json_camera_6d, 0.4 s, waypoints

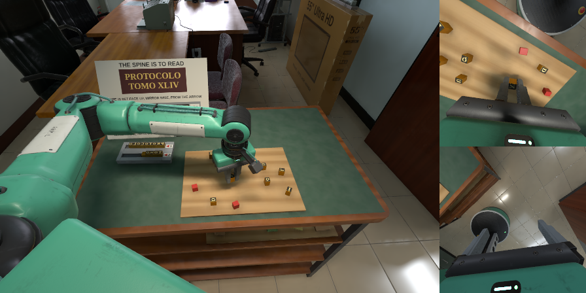R 523 152 238, 0 71 71, 91 30 -30, 110. L 38 95 657, 0 71 71, -93 25 -26, 17. Base. Head 25 45. Camera 601, 0 -71 -71
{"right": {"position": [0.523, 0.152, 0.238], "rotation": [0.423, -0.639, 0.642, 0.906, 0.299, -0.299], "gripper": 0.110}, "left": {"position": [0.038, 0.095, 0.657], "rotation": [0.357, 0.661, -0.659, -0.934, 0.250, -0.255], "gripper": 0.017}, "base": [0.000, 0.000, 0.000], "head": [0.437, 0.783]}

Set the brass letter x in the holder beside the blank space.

{"right": {"position": [0.522, 0.152, 0.238], "rotation": [0.423, -0.640, 0.642, 0.906, 0.298, -0.300], "gripper": 0.110}, "left": {"position": [-0.078, 0.064, 0.689], "rotation": [-0.243, 0.683, -0.689, -0.970, -0.172, 0.172], "gripper": 0.012}, "base": [0.000, 0.000, -0.001], "head": [0.436, 0.783]}
